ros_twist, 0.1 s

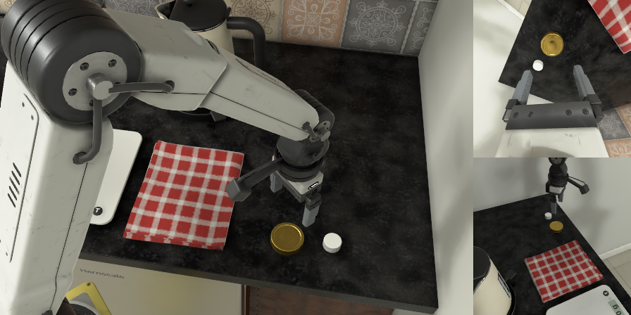R 500 12 1025, 0 0 -100, 0 100 0, 68. Camera 181 -293 1681, 36 51 -78, 82 -58 -1

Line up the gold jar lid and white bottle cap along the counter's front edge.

finished: true
